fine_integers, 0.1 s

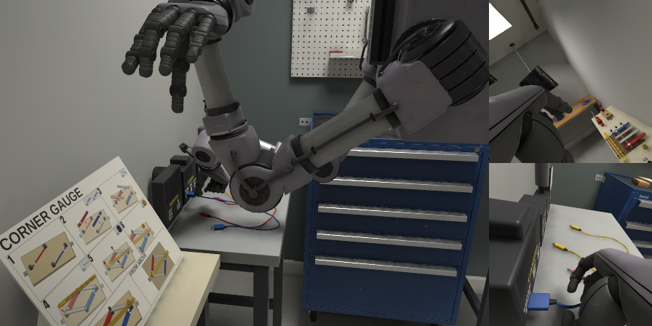R 554 -280 55, 38 -2 -93, -38 -92 -13, 13, tips 15 27 108, 23 66 110, 5 44 74, -11 40 66, -27 38 59. L 408 406 497, 12 51 -85, -6 -85 -52, 96, tips 15 12 123, 26 -105 124, 5 -106 125, -16 -106 122, -40 -102 103. Base. Camera 227 880 571, 16 -93 -32, -99 -17 0
55421,-27996,5484,-29643,6208,-5887,1251,1540,2731,10820,2263,6611,10968,500,4353,7440,-1131,4011,6587,-2704,3755,5923,40782,40592,49699,-25909,1176,-1342,9600,1502,1197,12309,2592,-10541,12444,500,-10618,12530,-1612,-10641,12165,-3973,-10204,10317,0,0,0

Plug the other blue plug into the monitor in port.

53930,-26543,5257,-29891,4144,-5920,1372,1542,2654,10826,2212,6677,10965,500,4365,7410,-1161,4072,6519,-2710,3758,5852,40739,40611,49693,-25905,1177,-1338,9600,1500,1195,12310,2592,-10540,12445,500,-10616,12531,-1612,-10641,12165,-3973,-10203,10318,-5,6,1
